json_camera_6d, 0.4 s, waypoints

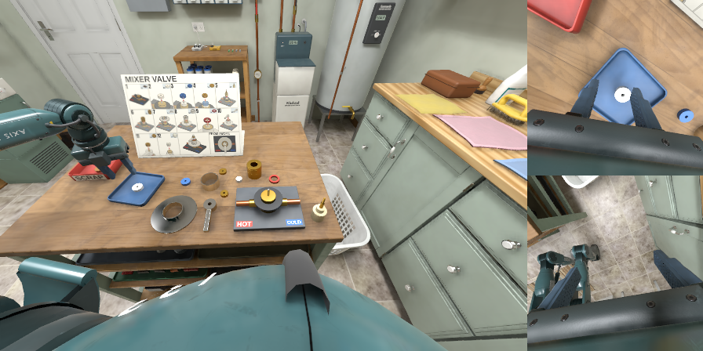R 480 61 239, 0 70 72, 99 12 -12, 110. L -453 -9 572, -4 63 78, 94 -24 25, 49. Base. Head 10 46. Camera 469, 0 -70 -72
{"right": {"position": [0.480, 0.061, 0.239], "rotation": [0.169, -0.706, 0.688, 0.986, 0.121, -0.118], "gripper": 0.110}, "left": {"position": [-0.453, -0.009, 0.572], "rotation": [-0.346, -0.740, 0.577, 0.937, -0.245, 0.248], "gripper": 0.049}, "base": [0.000, 0.000, 0.000], "head": [0.169, 0.798]}

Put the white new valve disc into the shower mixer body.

{"right": {"position": [0.479, 0.061, 0.239], "rotation": [0.168, -0.706, 0.688, 0.986, 0.121, -0.117], "gripper": 0.110}, "left": {"position": [-0.425, 0.004, 0.562], "rotation": [-0.259, -0.686, 0.680, 0.966, -0.183, 0.183], "gripper": 0.049}, "base": [0.000, 0.000, 0.000], "head": [0.169, 0.798]}
